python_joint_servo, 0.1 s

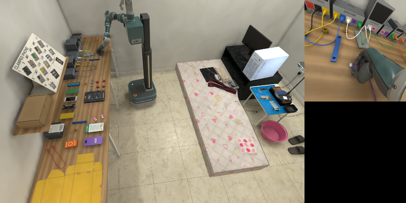R joints 76 59 -117 123 -163 63 -55, 460 -172 4, 9 24 -97, 90 -44 -2, 0, tips 18 42 104, 20 52 107, 7 44 68, -10 41 60, -21 40 54. Torso joints 701. Base. Camera 262 1647 1305, -15 -58 -80, -97 26 -1
arm.servo_j([1.323, 1.026, -2.039, 2.148, -2.852, 1.107, -0.963])
arm.gripper.move(0.000)
arm.move_thumb(0.018, 0.042, 0.104)
arm.move_index(0.020, 0.052, 0.107)
arm.move_middle(0.007, 0.044, 0.068)
arm.move_ring(-0.010, 0.041, 0.060)
arm.move_little(-0.021, 0.040, 0.054)
torso.move(0.701)
base.move(0.000, 0.000, 0.000)

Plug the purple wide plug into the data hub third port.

arm.servo_j([1.441, 0.987, -2.195, 2.158, -2.856, 1.138, -0.826])
arm.move_thumb(0.018, 0.047, 0.102)
arm.move_index(0.020, 0.046, 0.104)
arm.move_middle(0.007, 0.044, 0.066)
arm.move_ring(-0.010, 0.042, 0.059)
arm.move_little(-0.021, 0.041, 0.054)
torso.move(0.699)
